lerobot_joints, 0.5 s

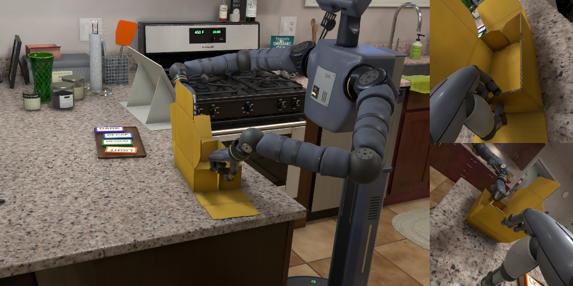R joints 55 68 -61 85 143 -71 -89, 496 -282 117, 7 47 -88, 3 88 47, 96, tips 15 -11 123, 21 102 125, 4 106 125, -13 104 122, -28 102 104. L joints 51 51 -62 104 89 -51 -28, 499 122 42, 1 -17 -99, -37 92 -16, 0, tips 13 -37 106, 19 -51 108, 7 -45 63, -10 -43 56, -22 -42 50. Torso joints 757. Base. Camera 1048 1561 735, -31 -88 -35, -95 32 6
{"right_j1.pos": 55.1, "right_j2.pos": 67.5, "right_j3.pos": -60.8, "right_j4.pos": 84.6, "right_j5.pos": 143.0, "right_j6.pos": -71.0, "right_j7.pos": -89.0, "right_grip.pos": 100, "right_thumb_x.pos": 15.1, "right_thumb_y.pos": -11.4, "right_thumb_z.pos": 123.0, "right_index_x.pos": 20.9, "right_index_y.pos": 102.2, "right_index_z.pos": 125.3, "right_middle_x.pos": 4.1, "right_middle_y.pos": 105.9, "right_middle_z.pos": 125.3, "right_ring_x.pos": -12.5, "right_ring_y.pos": 103.9, "right_ring_z.pos": 122.2, "right_little_x.pos": -28.3, "right_little_y.pos": 101.8, "right_little_z.pos": 103.7, "left_j1.pos": 51.2, "left_j2.pos": 51.0, "left_j3.pos": -61.8, "left_j4.pos": 104.5, "left_j5.pos": 89.3, "left_j6.pos": -50.8, "left_j7.pos": -28.0, "left_grip.pos": 0, "left_thumb_x.pos": 13.2, "left_thumb_y.pos": -37.1, "left_thumb_z.pos": 105.7, "left_index_x.pos": 19.3, "left_index_y.pos": -51.0, "left_index_z.pos": 108.2, "left_middle_x.pos": 6.6, "left_middle_y.pos": -44.8, "left_middle_z.pos": 62.6, "left_ring_x.pos": -10.1, "left_ring_y.pos": -43.3, "left_ring_z.pos": 55.7, "left_little_x.pos": -21.8, "left_little_y.pos": -41.8, "left_little_z.pos": 49.9, "t1.pos": 756.6, "forward.pos": 0.0, "left.pos": 0.0, "turn_left.pos": 0.0}

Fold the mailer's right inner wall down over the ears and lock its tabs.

{"right_j1.pos": 55.5, "right_j2.pos": 64.5, "right_j3.pos": -61.4, "right_j4.pos": 92.7, "right_j5.pos": 137.4, "right_j6.pos": -61.0, "right_j7.pos": -80.4, "right_grip.pos": 59, "right_thumb_x.pos": 15.2, "right_thumb_y.pos": 12.7, "right_thumb_z.pos": 124.4, "right_index_x.pos": 20.7, "right_index_y.pos": 83.0, "right_index_z.pos": 125.3, "right_middle_x.pos": 4.1, "right_middle_y.pos": 82.5, "right_middle_z.pos": 125.2, "right_ring_x.pos": -12.5, "right_ring_y.pos": 81.7, "right_ring_z.pos": 121.7, "right_little_x.pos": -27.2, "right_little_y.pos": 82.4, "right_little_z.pos": 108.9, "left_j1.pos": 51.0, "left_j2.pos": 50.1, "left_j3.pos": -62.2, "left_j4.pos": 103.1, "left_j5.pos": 89.9, "left_j6.pos": -51.2, "left_j7.pos": -28.5, "left_grip.pos": 0, "left_thumb_x.pos": 24.8, "left_thumb_y.pos": -56.3, "left_thumb_z.pos": 94.4, "left_index_x.pos": 23.4, "left_index_y.pos": -34.2, "left_index_z.pos": 94.5, "left_middle_x.pos": 6.6, "left_middle_y.pos": -44.8, "left_middle_z.pos": 62.7, "left_ring_x.pos": -10.4, "left_ring_y.pos": -42.4, "left_ring_z.pos": 55.8, "left_little_x.pos": -21.4, "left_little_y.pos": -41.6, "left_little_z.pos": 51.1, "t1.pos": 756.2, "forward.pos": 0.0, "left.pos": 0.0, "turn_left.pos": 0.0}
